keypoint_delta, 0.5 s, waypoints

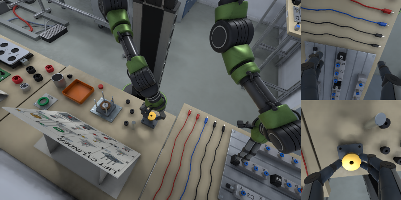R 77 672 369, -2 100 2, -89 -3 45, 40, tips 0 -29 145, 12 28 146, -12 29 147. L 435 586 224, 0 100 0, 36 0 93, 126, tips 0 75 145, 12 -74 147, -12 -74 147. Base. Camera 726, 9 82 56, 99 -10 0

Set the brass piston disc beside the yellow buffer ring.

R500506500487499506514500492t500509498i500493499m500491498 L500500500 B500500500
